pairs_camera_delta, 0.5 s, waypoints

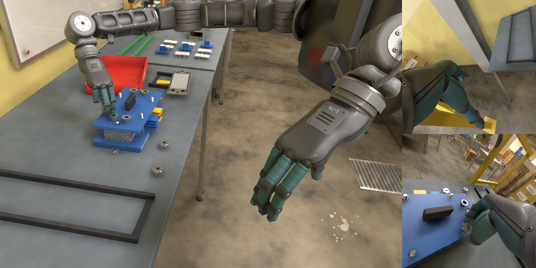R -274 -80 880, -4 83 55, 53 49 -69, 23, tips 17 26 124, 24 64 125, 6 65 125, -10 43 56. L 130 76 444, -5 83 56, 85 -26 46, 96, tips 15 12 123, 21 -106 124, 4 -106 125, -12 -107 122. Base. Camera 533, 5 -83 -56

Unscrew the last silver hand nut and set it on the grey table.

R: position x=-1 y=+2 z=+0 rotation rx=-0.8 ry=+21.0 rz=+14.4 grip=+11 thumb thumb_x=+0 thumb_y=-5 thumb_z=+0 index index_x=+0 index_y=+7 index_z=+0 middle middle_x=+0 middle_y=+6 middle_z=+0 ring ring_x=+0 ring_y=-2 ring_z=+4 | L: position x=-1 y=+0 z=-1
